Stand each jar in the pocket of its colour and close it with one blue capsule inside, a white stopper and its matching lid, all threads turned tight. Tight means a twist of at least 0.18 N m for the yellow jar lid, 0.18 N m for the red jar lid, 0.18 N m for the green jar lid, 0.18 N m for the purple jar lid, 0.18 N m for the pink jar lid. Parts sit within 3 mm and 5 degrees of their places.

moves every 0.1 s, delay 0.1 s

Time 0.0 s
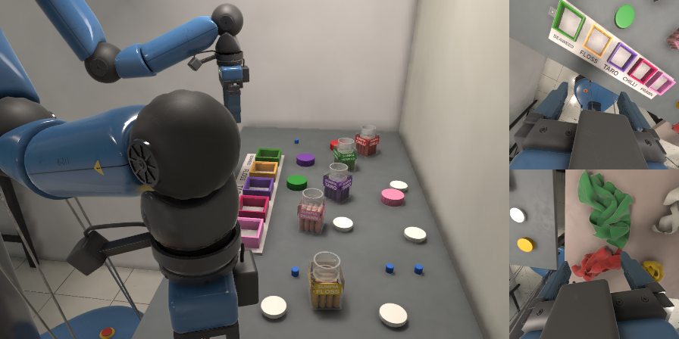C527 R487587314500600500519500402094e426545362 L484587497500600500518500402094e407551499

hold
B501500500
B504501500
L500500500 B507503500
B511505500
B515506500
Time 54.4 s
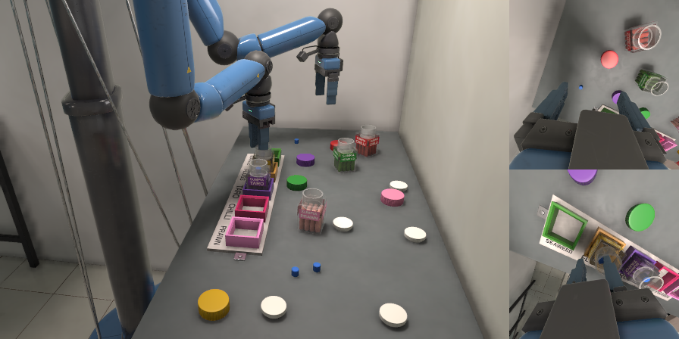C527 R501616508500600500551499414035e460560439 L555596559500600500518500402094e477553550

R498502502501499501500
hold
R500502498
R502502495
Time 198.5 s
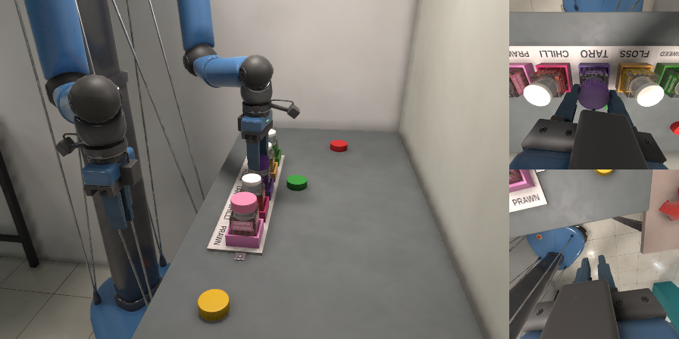C527 R437604401500600500484500401017e396559468 L500613478500600500534500594054e459560547

hold
hold
hold
hold
hold
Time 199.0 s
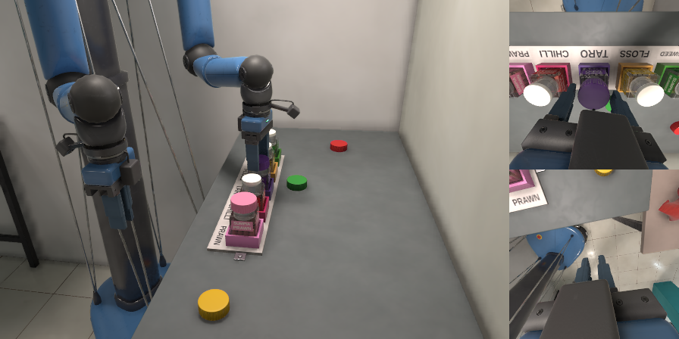C527 R437604401500600500484500401017e396559468 L500613478500600500534500594066e459560547

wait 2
L500491500
L501482501500499500508
L509479505500495500500
L519480509500490500500
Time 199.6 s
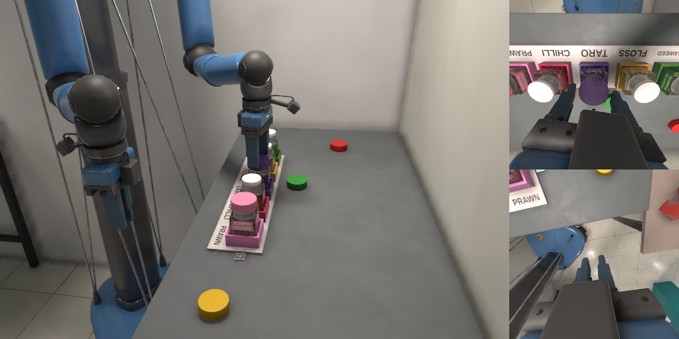C527 R437604401500600500484500401017e396559468 L500609478500600500534500594066e459560546

L530490514500485500500
L537502518500482500500
L537514519500481500500
L533523517500480500500
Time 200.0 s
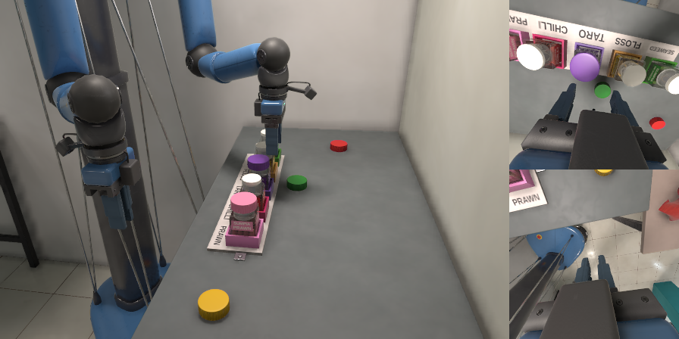C527 R437604401500600500484500401017e396559468 L512605484500600500513500599066e462560544

L527529513500480500500
L520532510500481499500
L511531506500484499500
L505527502500488499500
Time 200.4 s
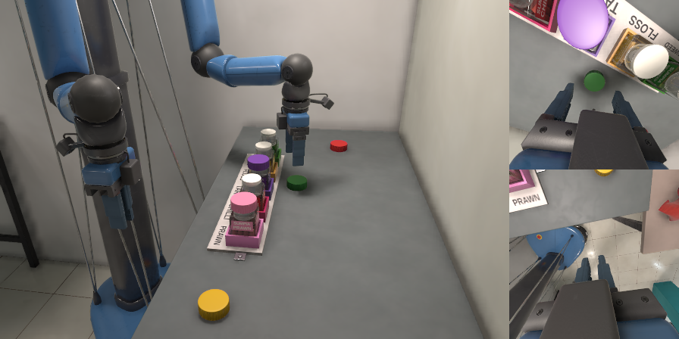C527 R437604401500600500484500401017e396559468 L525617489500600500483500599074e465560543

L502520501500493500500
L500513500
L500507500
L500503500
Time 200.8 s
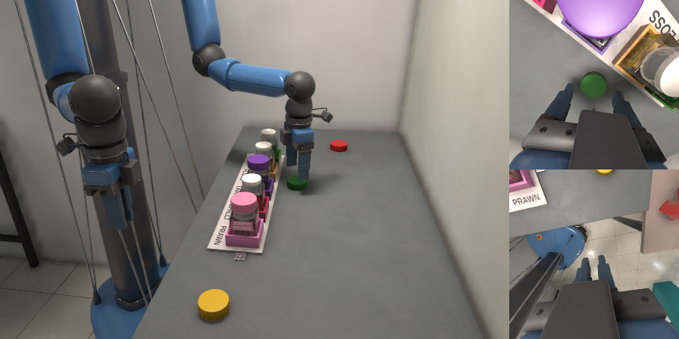C527 R437604401500600500484500401017e396559468 L526626490499600500472500596074e466560542

hold
hold
L500507500
L500514500
